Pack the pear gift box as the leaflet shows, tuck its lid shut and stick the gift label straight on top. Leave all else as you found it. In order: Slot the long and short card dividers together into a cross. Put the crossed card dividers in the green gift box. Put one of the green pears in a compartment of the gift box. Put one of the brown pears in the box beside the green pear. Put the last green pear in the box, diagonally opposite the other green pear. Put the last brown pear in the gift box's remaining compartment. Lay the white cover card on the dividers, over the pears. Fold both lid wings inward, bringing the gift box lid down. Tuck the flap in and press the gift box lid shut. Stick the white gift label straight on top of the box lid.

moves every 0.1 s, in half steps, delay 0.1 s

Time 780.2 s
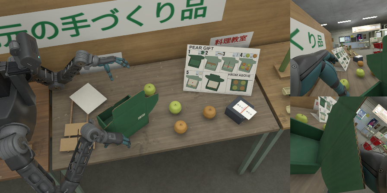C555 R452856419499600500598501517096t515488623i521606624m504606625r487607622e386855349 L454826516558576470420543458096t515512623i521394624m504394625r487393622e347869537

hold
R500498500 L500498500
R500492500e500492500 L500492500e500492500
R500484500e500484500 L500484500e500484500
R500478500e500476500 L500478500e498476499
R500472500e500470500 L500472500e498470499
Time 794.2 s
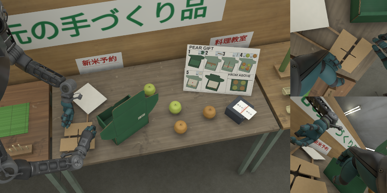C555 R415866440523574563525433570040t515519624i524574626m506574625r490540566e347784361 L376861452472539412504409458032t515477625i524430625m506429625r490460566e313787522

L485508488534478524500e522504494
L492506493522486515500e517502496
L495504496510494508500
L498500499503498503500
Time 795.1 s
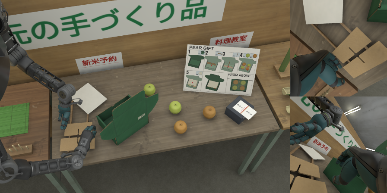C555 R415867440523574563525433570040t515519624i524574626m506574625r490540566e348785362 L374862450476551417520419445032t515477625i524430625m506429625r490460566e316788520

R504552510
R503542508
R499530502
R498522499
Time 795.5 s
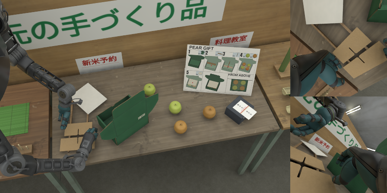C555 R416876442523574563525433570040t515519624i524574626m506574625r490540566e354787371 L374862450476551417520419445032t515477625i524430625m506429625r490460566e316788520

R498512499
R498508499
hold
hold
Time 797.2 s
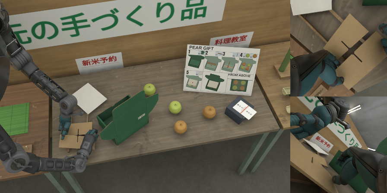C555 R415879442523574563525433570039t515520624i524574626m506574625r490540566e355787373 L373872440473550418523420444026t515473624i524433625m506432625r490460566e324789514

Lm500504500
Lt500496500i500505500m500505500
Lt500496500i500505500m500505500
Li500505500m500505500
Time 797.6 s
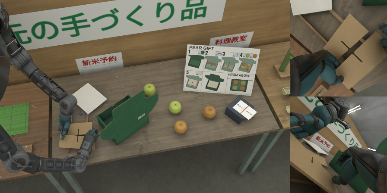C555 R415879442523574563525433570039t515520624i524574626m506574625r490540566e355787373 L373872440473550418523420444015t515469624i524439626m506438625r490460566e324789514

Lt500496500i500506500m500505500
Lt500496500i500506500m500505500
Rt500499501 Lt500496500i500506500m500505500
Lt500501500i499501499m500505500
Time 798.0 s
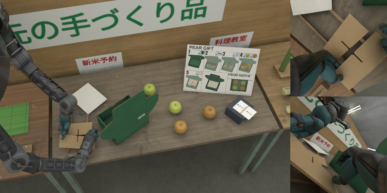C555 R415879442523574563525433570039t515520624i524574626m506574625r490540566e355787372 L373872440473550418523420444007t515466625i525444626m506444625r490460566e324789514

Li499500499m500505500
Rt500498500 Lt500495499i499505499m500500499
Rt500498500 Lt501490497i499506499m500501498r500500499
Lt501486496i499509498m500502498r500500497
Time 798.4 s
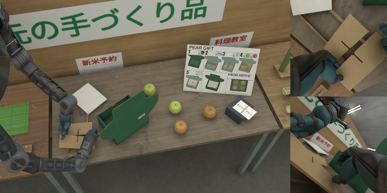C555 R415879442523574563525433570039t515520625i524574626m506574625r490540566e355787372 L373872440473550418523420444005t515466625i524445626m506447624r490460565e324789514

Rt500497500 Lt501486496i498509497m500503498
Lr500500497
Rt501496500 Lr500500497
hold
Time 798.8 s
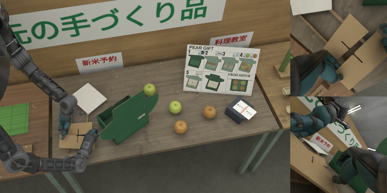C555 R415879442523574563525433570038t514521624i524574626m506574625r490540566e355787372 L373872440473550418523420444003t515465624i524446626m506448624r490460561e324789514

Rt501495500 Lr500499497
hold
R498496499 Lr500499497
R498470499t502495501
R500442500t502495501 L500496500
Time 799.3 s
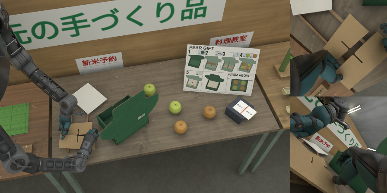C555 R416878442523574563525433570039t514520624i524574626m506574625r490540566e355787372 L373872440473550418523420444002t515465624i524447626m506448624r490459558e324789514

R508428501 L499472504t502488496m500504499r500499499
R523430507t500501500 L500446511
R538442513t499503500 L501436513
R546454514 L503440510
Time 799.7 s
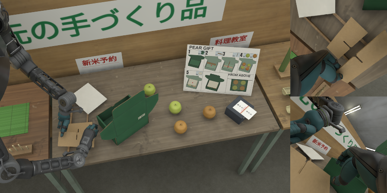C555 R419863443523575563525433570042t516517625i524574626m506574625r490540566e350784360 L373863442473551418523421444000t515463624i523449625m507448624r490458556e321789517

R538470508t499502500 L502460507
R522484504 L501478503
L499492502
hold
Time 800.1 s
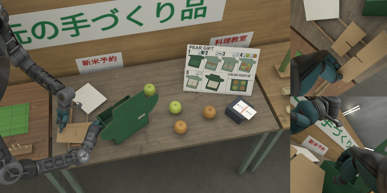C555 R425859444523574563525433570040t515519625i524574626m506574625r490540566e353784359 L373857442473551418523421444000t515463624i523449625m507448624r490458556e320789518

hold
hold
R473462492490490513500t500495500i500506500m500505500 L508486512500496500500e506498522
R446426483481478527500t500483500i500518500m500517500 L519468527500488500500e504496534
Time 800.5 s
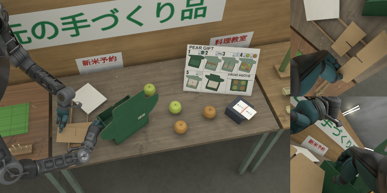C555 R423856444519576562525435572042t515518625i524575626m506576625r490540566e353782355 L374856444474551418523421444000t515463624i523449625m507448624r490458556e320789520

R434408476475472531500t500473499i500528499m500528500 L536446544500480500500e496492543
R432414477475472531500t500476498i500521499m500525499 L543434556500474500500e492492546
R433426478473470526500m500514499 L547426566500472500500e493490545
R438440471471466519500i500505499 L548426564500472500500
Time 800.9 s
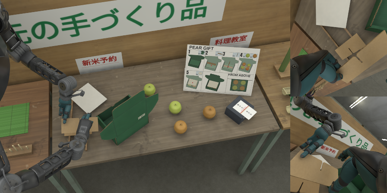C555 R408839439491588547521455587096t515491623i524602625m506604625r490540566e368762331 L383844454488551415532421448000t515463624i523449625m507448624r490458556e319787529

R446456463471462508500 L548426562498472499500
R449472465470460501500 L546426563498472499500
R459494479471462497500 L545426565499472502500
R469514496474470494500 L546426563499472502500
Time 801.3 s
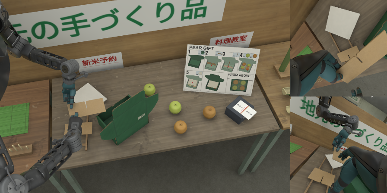C555 R398833432480594526500473596096t515489623i524605624m506605625r490540566e377751326 L392830466504550414540420455000t515463624i523449625m507448624r490458556e318786533

R477536519478480491500 L548426564500472500500
R480550539481488488500 L544430558500474500500
R485564559486496486500 L528456537500484500500
R490572569488502487500 L512484513
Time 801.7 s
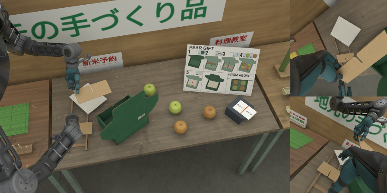C555 R394841436484598509486488598096t515489623i524605624m506605625r490540566e383754331 L401815478520551416548420464000t515463624i523449625m507448624r490458556e319785536

R491580576491506486500 L500500500
R494582581491508486500
R497578578493508486500
R497568568494508487500
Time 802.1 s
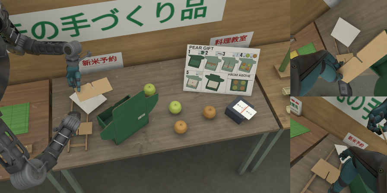C555 R392860454495600502490497599096t515489623i524605624m506605625r490540566e382771351 L402815479520551416549421464000t515463624i523449625m507448624r490458556e319785536

R497548546496506490500
R499526525e493518529
R503510510e502504512
Re503500503
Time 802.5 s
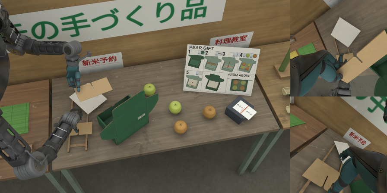C555 R392867460499600500493500600096t515489623i524605624m506605625r490540566e380776359 L402815479520551416549420464000t515463624i523449625m507448624r490458556e319785536

hold
hold
hold
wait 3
R501524498
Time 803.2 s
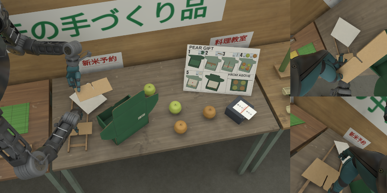C555 R392867460499600500493500600096t515489623i524605624m506605625r490540566e380776359 L402815479520550416549420464000t515463624i523449625m507448624r490458556e319785536

R503548497
R501558496
R503552497e507508526
R503542499e508506524
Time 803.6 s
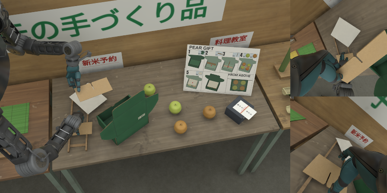C555 R393877459499600500493500600096t515489623i524605624m506605625r490540566e380778364 L402815479520551416549421464000t515463624i523449625m507448624r490458556e319785536

R503534499e505504521
R498530499e501504520
R498528499e502504518
R499516502 Lt503490497m499504498r500499499
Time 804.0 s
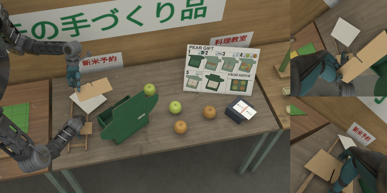C555 R393884459499600500493500600096t515489623i524605624m506605625r490540566e381779368 L402815479520550416549420464000t515463624i523449625m507448624r490458556e319785536

hold
hold
Rt500509501i500493501m500493500
Rt500517501i500485501m500487500
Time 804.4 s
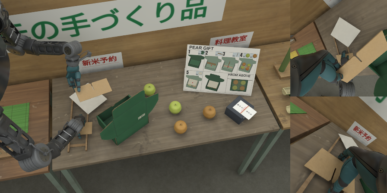C555 R393884459500600500493500600096t515489623i524605624m506605625r490540566e381779368 L402815479520550416549420464000t516463624i523449625m506449624r490457555e319785536

Ri500486500m500487500
Rt500506500i500490500m500489500
Rt500501500i500501500m500495500
Rt501507500i499497500m500500501r500500499
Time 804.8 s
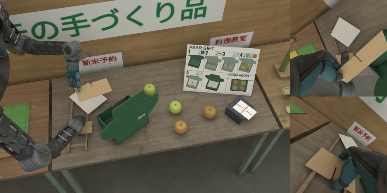C555 R393884459500600500493500600074t515501624i524592625m506590625r490540566e381779368 L402815479520550416549420464000t516463624i523449625m506449624r490457555e319785536

Rt501513500i499495500m500500501r500500498
Rt500515501i499493501m500497500r500500497 Lt501489496m500502499
Ri500492501m500496499r500500497
Rt500512500i500490501m500495499r500500497
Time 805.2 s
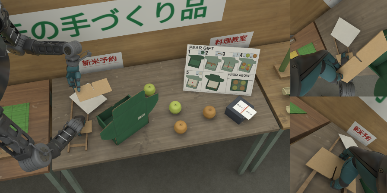C555 R393884459500600500493500600070t515506624i524593625m506590625r490540563e381779368 L402815479520550416549420464000t515463624i523449625m506449624r490457555e319785536

Rr500500497
Rr500500497
hold
R500496500t501512500m500497500r500501497
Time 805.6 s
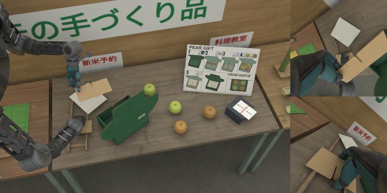C555 R393884459499600500493500600070t514505624i524592625m506589625r490540560e381779368 L402815479520550416549420464000t515463624i523449625m506449624r490457555e319785536

R500478500
R501458498
R501444498r500501498
R500444500e502488468
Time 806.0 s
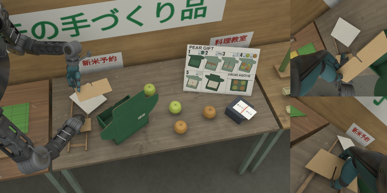C555 R393877459500600500493500600069t514505624i524592625m506588625r490542557e380778364 L402815479520550416549420464000t515463624i523449625m506449624r490457555e319785536

R500448500e504488474
R500454500e504490478
R498468499
R500482500
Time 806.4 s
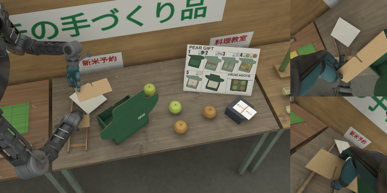C555 R393868459500600500493500600069t514505624i524592625m506588625r490542556e381776359 L402815479520550416549420464000t515463624i523449625m506449624r490457555e319785536

hold
hold
hold
R484500455
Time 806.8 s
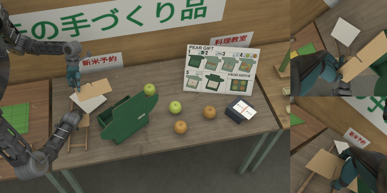C555 R393867459500600500493500600069t514505624i524592625m506588625r490542556e381776358 L402815479520550416549420464000t515463624i523449625m506449624r490457555e319785536

R467500409t502512500r500501499
R455502379e472458407
R457500386e478452414
R460500389e480448421
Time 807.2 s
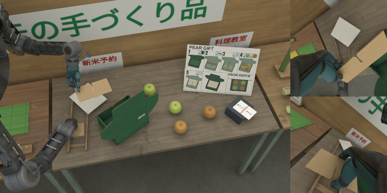C555 R385867439500600500493500600069t515505624i524592625m506588625r490543555e376768342 L402815479520550416549420464000t515463624i523449625m506449624r490457555e319785536

R461500392e480448430
R474500430
hold
hold
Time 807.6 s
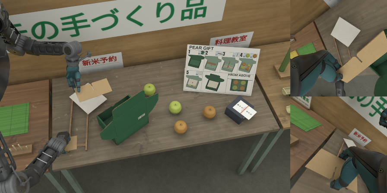C555 R380867424500600500493500600069t515505624i524592625m506588625r490543555e373761332 L402815479520550416549420464000t515463624i523449625m506449624r490457555e319785536

hold
L501502498500498500500
L508516501504490501500
L521546502509478506500
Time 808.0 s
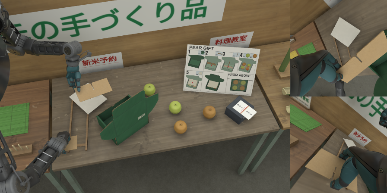C555 R380867424500600500493500600069t515505624i524592625m506588625r490543555e373761332 L402815479521551416549421464000t515463624i523449625m506449624r490457555e319785536

L529572498512466507500
L525572497510466506500
L513544499507478503500
L504516500
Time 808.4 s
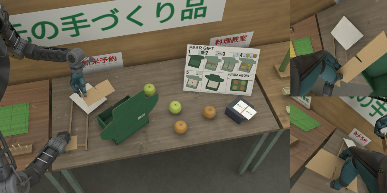C555 R380867424500600500493500600069t515505624i524592625m506588625r490543555e373761332 L408829479536558427560426470000t515463624i523449625m506449624r490457555e319787530

R500500500
Lt501490497i499505498
hold
B505500496
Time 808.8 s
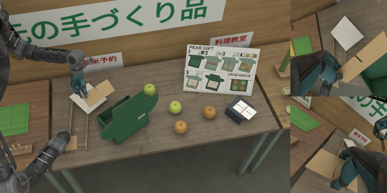C555 R380867424500600500493500600069t515505624i524592625m506588625r490543555e373761332 L408829479536558427560426470000t515463624i523449625m506449624r490457555e319787530

B516500487
B532500475
B546501465
B556502457
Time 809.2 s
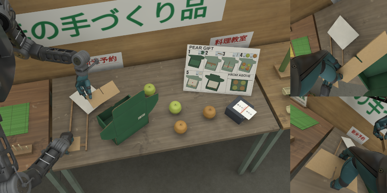C555 R387867423500600500497500600069t515505624i524592625m506588625r490543555e375761332 L417829476533558426558426468000t515463624i524450625m506449624r490457555e328787531

B559504454
B557505455
B549506461
B537506471
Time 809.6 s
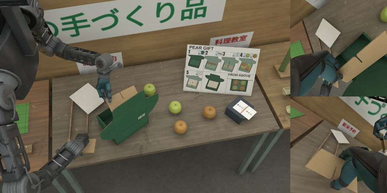C555 R409867420500600500511500599069t515505624i524592625m506588625r490543555e385761331 L447829469522558422553425460000t515463624i524450625m506449624r490457555e368787535

B521505483
hold
hold
hold
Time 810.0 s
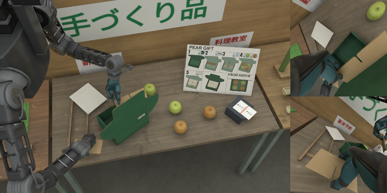C555 R413867420500600500514500599069t515505624i524592625m506588625r490543555e386761332 L452829468520558421552426458000t515463624i524450625m506449624r490457555e376787536

hold
hold
hold
R485494488510508497500
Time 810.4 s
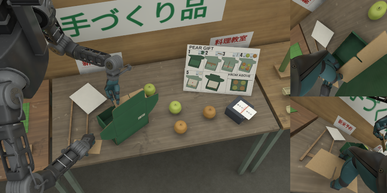C555 R413867420500600500514500599069t515505624i524592625m506588625r490543555e386761332 L452829468520558421552426458000t515463624i524450625m506449624r490457555e376787536

R469484475521516495500
R447476455533524492500
R439472448543532489500e502440458
R436470444546538488500
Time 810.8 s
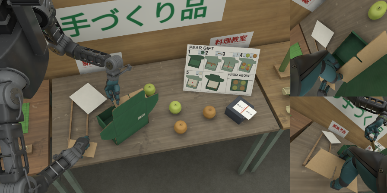C555 R405862413507598521529478593069t515505624i524592625m506588625r490543555e384752324 L452829468520558421552426458000t515463624i524450625m506449624r490457555e376787536

R435470453546538492500
R445476465538542496500
R461482478532544500500
R474490494524548505500
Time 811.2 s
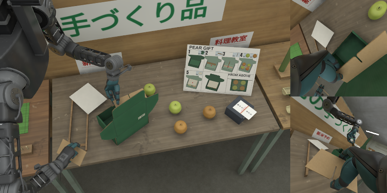C555 R394857406520588542553454571069t515505624i524592625m506588625r490543555e377749322 L452829468520558421552426458000t515463624i524450625m506449624r490457555e376787536

R484494502520550510500
R491496512515550512500
R498498516511552515500
R504502523509552521500
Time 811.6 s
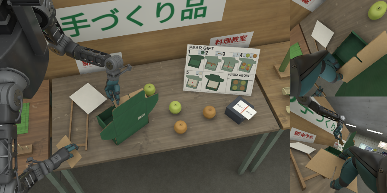C555 R392856408529585543577453542069t515505624i524592625m506588625r490543555e370754325 L452829468520558421552426458000t515463624i524450625m506449624r490457555e376787536

R508504529508554523500
R513504531505554526500
R516504536504554527500
R520508536502554527500
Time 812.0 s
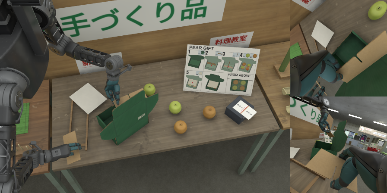C555 R394857414528589536594467506069t515505624i524592625m506588625r490543555e365760330 L452829468520558421552426458000t515463624i524450625m506449624r490457555e376787536

R523510535502554527500
R526510532502556529500
R529510524502556527500
R532512521502556527500
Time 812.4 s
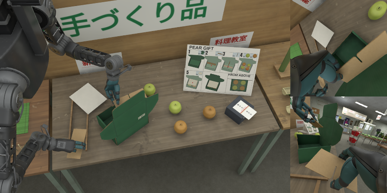C555 R399859420523593527594486468069t515505624i524592625m506588625r490543555e360768339 L452829468520558421552426458000t515463624i524450625m506449624r490457555e376787536

R536514517503556525500
R545516511501556524500
R552520504500556522500
R565524489497558518500
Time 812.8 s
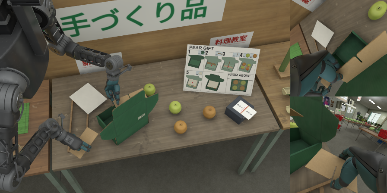C555 R408863422517596521575501433069t515505624i524592625m506588625r490543555e358777351 L452829468520558421552426458000t515463624i524450625m506449624r490457555e376787536

R573526477495558517500e522534558
R576526470496556516500e532532556
R572524470496550511500e533526552
R549518479497534507500
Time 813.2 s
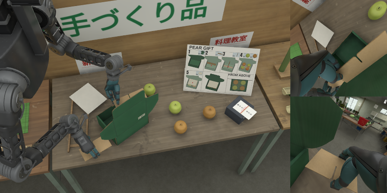C555 R422868417513598512542506410069t515505624i524592625m506588625r490543555e364783362 L452829468520558421552426458000t515463624i524450625m506449624r490457555e376787536

R528510490498518506500
R511504494
hold
hold
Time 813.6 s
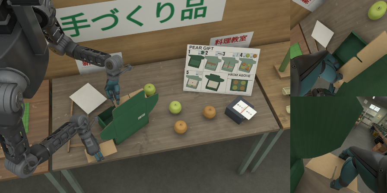C555 R426870415511599510535506406069t515505624i524592625m506588625r490543555e366784365 L452829468520558421552426458000t515463624i524450625m506449624r490457555e376787536

Ri498491501m500499501
R500504500
R499524502498500499500 Lm500501500
R501544503496500499500
R501554503496500500500
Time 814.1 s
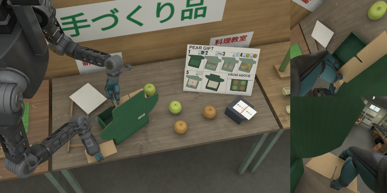C555 R426873415511599509535505406070t515506624i523593625m506589626r490543555e366785368 L452829467520558421552426458000t515463624i524450625m506448624r490457555e376787536

R501550503496500500500 Lt502490497i499505498m500503499
R500540500
R500530500t501509500i500493500
R501516498t500503500i500498500m500499500
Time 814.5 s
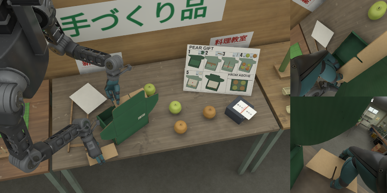C555 R426881415511599507535503406070t515506624i523593625m506589626r490543555e368787372 L452829468520558421552426458000t515463624i524450625m506448624r490457555e376787536

Rt500499500i500501500m500501500
R500500500t500497500i500503500m500504500
Rt500495500i500505500m500506500
Rt501485499i500512499m500515500r500498505
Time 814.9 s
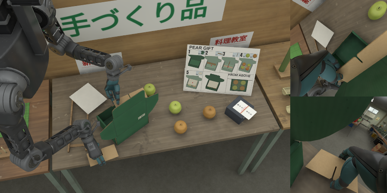C555 R426884415511599507535503406075t515503624i524595625m506591626r490543555e368787373 L452829468520558421552426458000t515463624i524450625m506448624r490457555e376787536

Ri500510499m500512499r500497506
Rt500492499i500503500r500497507
Rr500499506
hold
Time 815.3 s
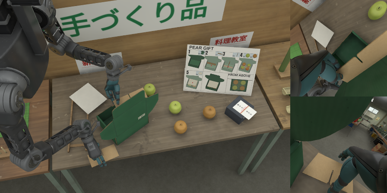C555 R426884415511599507535503406096t515489623i524606624m506604626r490540561e368787373 L452829468520558421552426458000t515463624i524450625m506448624r490457555e376787536

Rr500501503
hold
hold
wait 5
R496472499e497496481
